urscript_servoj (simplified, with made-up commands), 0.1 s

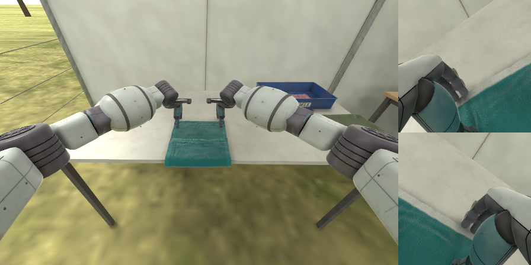R joints 103 27 -76 69 46 -62 48, 986 -120 39, 2 0 -100, 100 -1 2, 61, tips 21 17 153, 30 99 155, 5 99 155. L joints 104 27 -78 69 48 -61 48, 984 120 38, 2 0 -100, -100 0 -2, 62, tips 22 -17 153, 30 -99 155, 5 -99 155. Torso joints 394. Base. Head 0 39. Camera 235 0 555, 78 0 -63, 0 -100 0
right: servoj([1.7989, 0.4707, -1.3298, 1.2025, 0.8066, -1.0773, 0.8332])
right: rq_move(123)
right: set_thumb([0.021, 0.017, 0.153])
right: set_index([0.030, 0.099, 0.155])
right: set_middle([0.005, 0.099, 0.155])
left: servoj([1.8112, 0.4790, -1.3560, 1.2084, 0.8296, -1.0602, 0.8346])
left: rq_move(123)
left: set_thumb([0.022, -0.017, 0.153])
left: set_index([0.030, -0.099, 0.155])
left: set_middle([0.005, -0.099, 0.155])
set_torso([0.394])
set_base([0.000, 0.000, 0.0000])
set_head([0.0011, 0.6809])

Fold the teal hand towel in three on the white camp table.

right: servoj([1.7880, 0.4660, -1.3307, 1.1922, 0.7919, -1.0598, 0.8371])
right: rq_move(122)
right: set_middle([0.006, 0.099, 0.155])
left: servoj([1.8046, 0.4785, -1.3650, 1.2043, 0.8175, -1.0410, 0.8449])
set_base([0.000, 0.000, -0.0002])
